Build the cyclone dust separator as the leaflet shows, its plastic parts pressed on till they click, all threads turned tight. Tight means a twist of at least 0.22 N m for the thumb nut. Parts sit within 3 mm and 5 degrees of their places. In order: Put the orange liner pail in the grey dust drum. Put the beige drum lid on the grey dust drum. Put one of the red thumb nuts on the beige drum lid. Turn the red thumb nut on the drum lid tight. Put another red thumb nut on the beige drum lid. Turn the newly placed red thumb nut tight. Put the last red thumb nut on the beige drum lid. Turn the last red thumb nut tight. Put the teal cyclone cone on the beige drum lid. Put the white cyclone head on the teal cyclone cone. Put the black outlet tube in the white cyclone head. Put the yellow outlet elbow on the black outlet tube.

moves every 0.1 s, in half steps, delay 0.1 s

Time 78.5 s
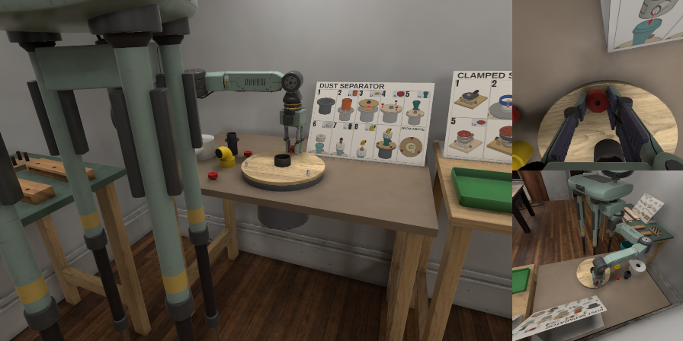C524 R531597523501600500567499426031e441536541

R497500497500622500500e502514501
R497500497500622500500
R497502495500624500504
R498502493502624501500
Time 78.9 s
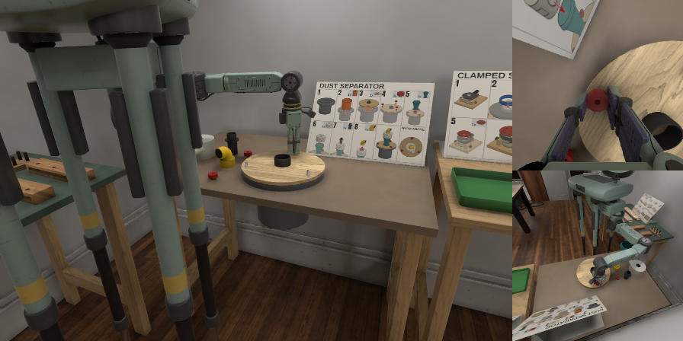C524 R530597524501600500485500401031e441538541

R499502491502624501500
R499502491500618500500
R497502489499592502500
R497502489499562502500
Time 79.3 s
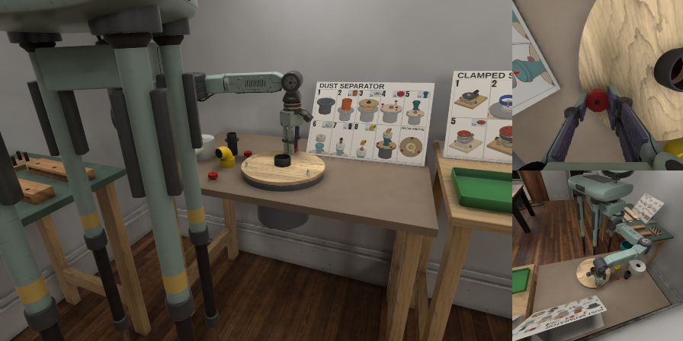C524 R531597524501600500416501446031e441539541

R495502488500546500500
R496502486500544500500
R496502486499546502500
R494502486499544502500
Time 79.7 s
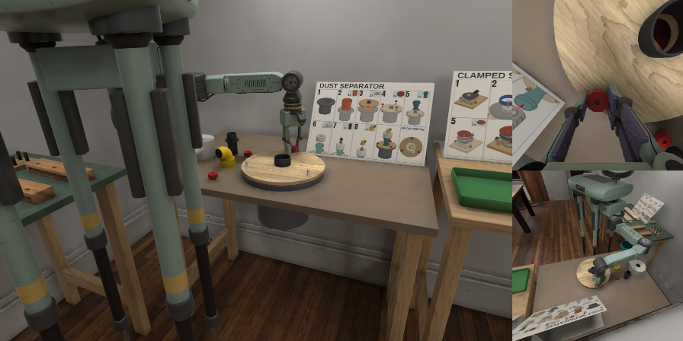C524 R531597524501600501403501477031e442539541

R494502487499544502500
R494502487499544502500
R494502487499544502500
R492502487497544501500
